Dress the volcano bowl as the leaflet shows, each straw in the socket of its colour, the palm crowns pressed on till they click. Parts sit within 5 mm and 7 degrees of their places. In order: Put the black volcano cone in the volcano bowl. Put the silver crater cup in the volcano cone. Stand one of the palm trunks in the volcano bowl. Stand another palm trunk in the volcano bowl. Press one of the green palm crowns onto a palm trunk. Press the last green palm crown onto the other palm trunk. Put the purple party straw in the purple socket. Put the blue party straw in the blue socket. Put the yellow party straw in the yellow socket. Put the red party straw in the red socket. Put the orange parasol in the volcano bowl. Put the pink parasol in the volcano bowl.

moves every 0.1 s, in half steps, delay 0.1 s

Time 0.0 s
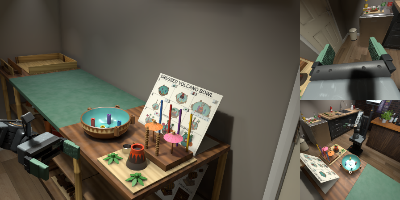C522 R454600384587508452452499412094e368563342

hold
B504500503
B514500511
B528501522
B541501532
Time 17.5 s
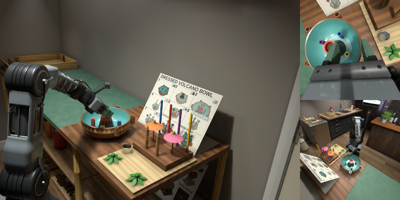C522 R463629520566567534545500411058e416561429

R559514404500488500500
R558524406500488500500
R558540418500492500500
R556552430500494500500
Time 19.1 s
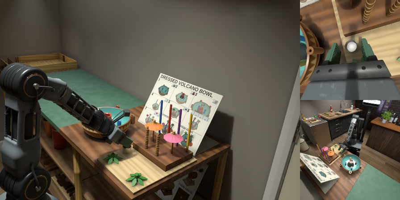C522 R485648494562568541555500416058e418559419

R511522508
R509518506
R507514504
R507512504
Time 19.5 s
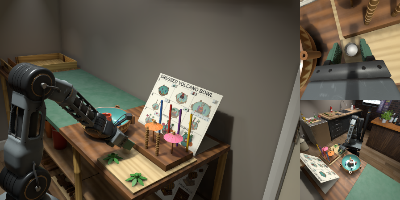C522 R487653495562567541555501416052e422560424

R507510504
hold
hold
R500500500
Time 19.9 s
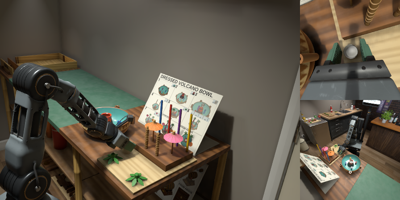C522 R488654496562567541555501416052e423561425

R500500500500500500481
hold
hold
hold
hold
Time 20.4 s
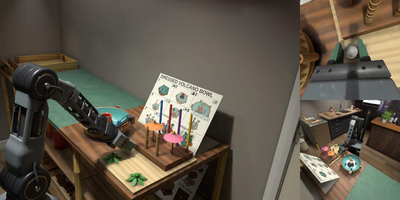C522 R488654496562567541555501416039e423561425

hold
R500496500
R500488500500500500490
R498476502
R496464501
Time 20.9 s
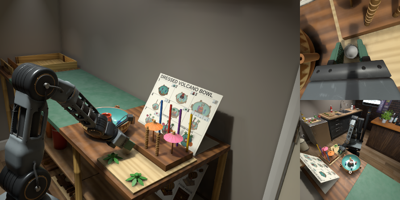C522 R488653496562567541555501416039e423560425

R491454504500498500500
R486448509500496500500
R476442515500494500500
R467436522500490500500
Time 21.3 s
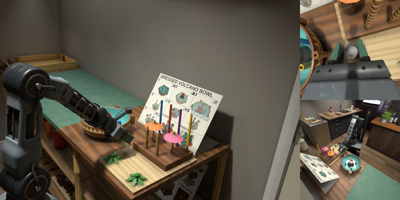C522 R486644497561567542556501417039e418559419

R456434534500486500500
R445430548500482500500
R438434563500478502500
R433440574500474502500
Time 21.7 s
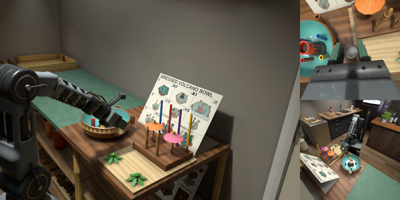C522 R477630504558566548563501423039e414559412

R437456585500472500500
R441470596500474500500
R448486603500476500500
R457504609500478500500
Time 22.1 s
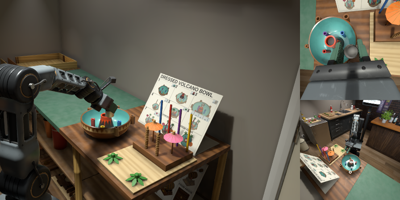C522 R464620521548567557576501435039e415559416

R470524602500480500500
R484542589502486500500
R493550562502492500500
R497546532
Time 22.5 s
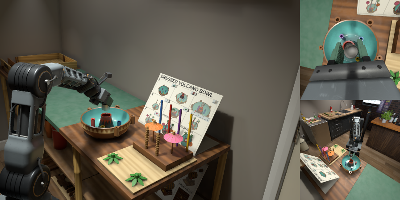C522 R457624542539567563584501446039e418562432

R500532510
hold
R502504500
hold
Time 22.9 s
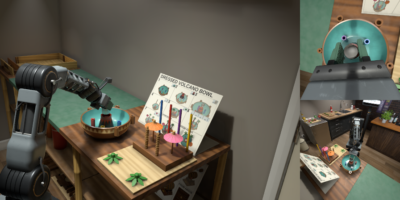C522 R456630546539567564585501448039e419564438

hold
hold
hold
R500502500
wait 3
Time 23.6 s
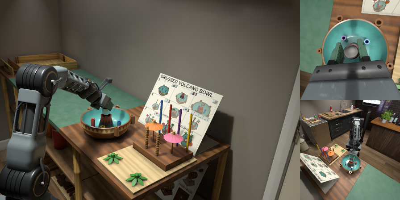C522 R456631546539567564585501447039e419564438

R500506500
R500510500
R500512500
R500512500
R500516500
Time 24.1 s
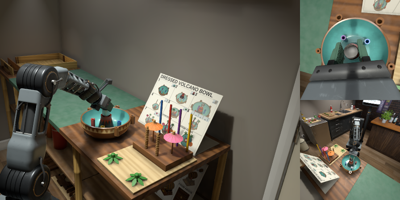C522 R456633546539567563585501447039e419564439

R500520500
R500520500
R500516500
hold
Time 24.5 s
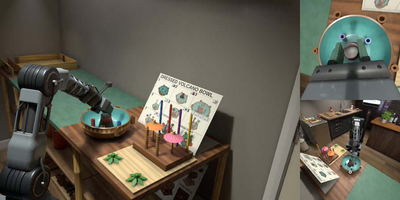C522 R456637546539567563585501447039e420565440

R500502500
hold
hold
R500502500498500500520
hold
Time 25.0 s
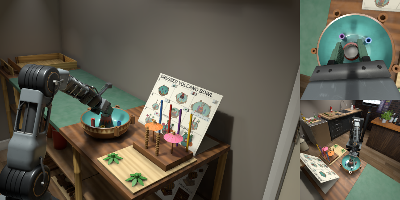C522 R456637546539567564585501447039e420565440

hold
R500502500500500500500
hold
hold
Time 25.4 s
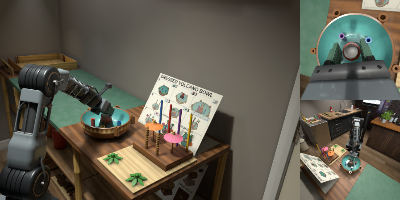C522 R456637546539567563585500447056e420565441

R497494495
R494484491
R492470480502500500475
R494460472
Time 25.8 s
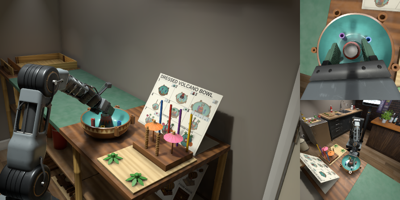C522 R455635545539567563585500447059e419564437

R507454457500504500500
R528456443500508500500
R550460429500512500500
R563466423500518498500
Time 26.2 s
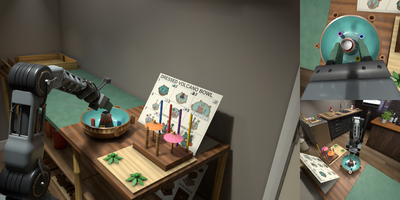C522 R459626535541566562583501444035e417560426

R568472420500524498500
R570476421500528498500
R574478419500532498500
R576482420500534498500
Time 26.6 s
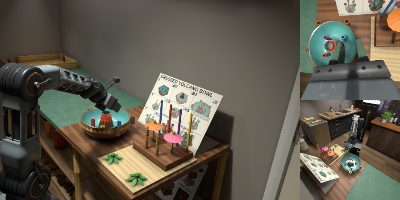C522 R473620518552566555572500431034e415559416

R578484418500536498500
R578486418500536498500
R578488418500534498500
R578492420500532498500
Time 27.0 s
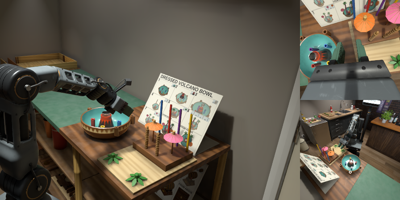C522 R489617501564565541553500415034e414559412

R580494423500530498500
R579500425500526498500
R576508430500520498500
R570518441500512500500
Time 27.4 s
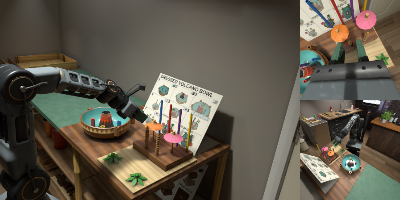C522 R506616485572564528536501407034e415559412

R553524462500506500500
R534528483500504500500
R517522495
hold
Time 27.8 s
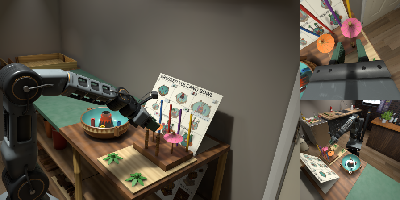C522 R515621478572564525532501405034e418559415

hold
hold
R504510501
R509520504500500500494
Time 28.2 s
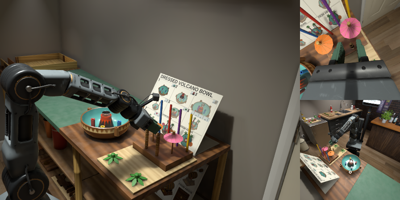C522 R516622478573564525532501405034e419559415

R517532506
R519534506
R517532506
R511524504
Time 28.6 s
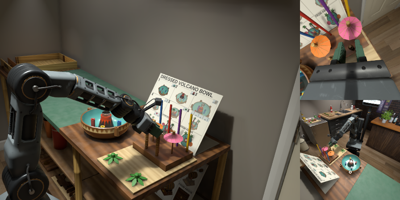C522 R519628479573564525531501405028e423560418

R510518502
R508514502
hold
hold
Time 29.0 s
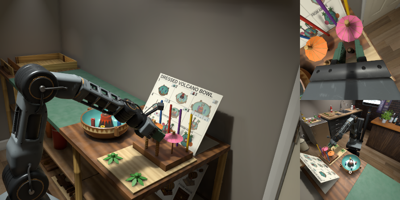C522 R521632480573564525531501405028e426560421

R500500500
R500500500500500498481
hold
hold
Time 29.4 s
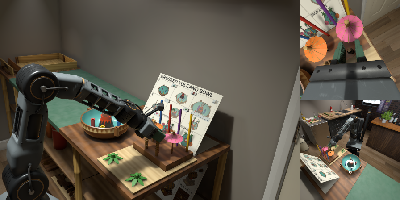C522 R521632480573564525532501405028e426560421

hold
hold
hold
hold
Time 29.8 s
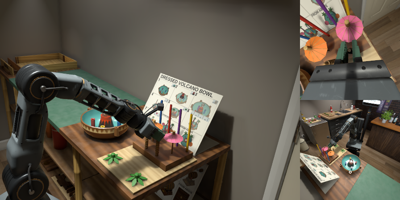C522 R521632480573564525532501405015e426560421

hold
R500496500
R500486500
R500474500
R500464500
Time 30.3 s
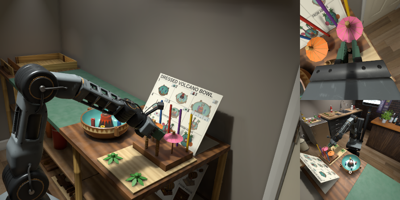C522 R521630480573564525532501405014e425560421

R500454500
R498442500
R493426503
R482408508498498500500
